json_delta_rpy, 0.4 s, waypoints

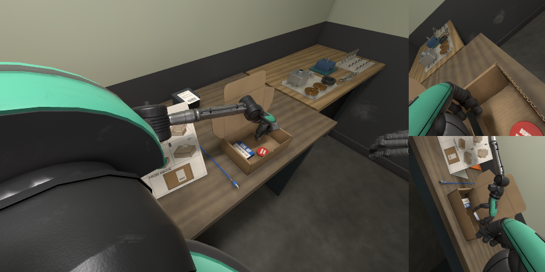R 588 -98 247, 29 16 -94, -29 95 8, 88, tips 15 -4 124, 21 98 126, 4 98 125, -12 99 122, -28 99 105. L 612 262 71, 6 -1 -100, -98 17 -6, 55, tips 16 -10 124, 21 -71 126, 3 -88 126, -12 -77 121, -27 -76 109. Base. Head 46 46. Camera 60 58 614, 48 50 -72, 72 -70 -1

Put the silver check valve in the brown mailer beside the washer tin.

{"right": {"position": {"x": -0.3, "y": -0.3, "z": 0.1}, "grip": 0.92, "thumb": {"thumb_x": 0.5, "thumb_y": -0.4, "thumb_z": 0.1}, "middle": {"middle_x": 0.0, "middle_y": 0.6, "middle_z": 0.2}, "ring": {"ring_x": 0.0, "ring_y": -0.1, "ring_z": 0.0}, "little": {"little_x": 0.0, "little_y": -0.5, "little_z": 1.0}}, "left": {"position": {"x": -0.9, "y": 2.0, "z": -41.3}, "rotation": {"roll": -0.3, "pitch": -0.3, "yaw": 0.1}, "grip": 0.42, "thumb": {"thumb_x": 0.0, "thumb_y": -23.0, "thumb_z": -3.1}, "index": {"index_x": -1.5, "index_y": -0.1, "index_z": 0.0}, "middle": {"middle_x": 2.0, "middle_y": 19.8, "middle_z": -4.0}, "ring": {"ring_x": -0.1, "ring_y": 2.6, "ring_z": 0.1}, "little": {"little_x": -0.1, "little_y": 0.2, "little_z": 0.0}}}
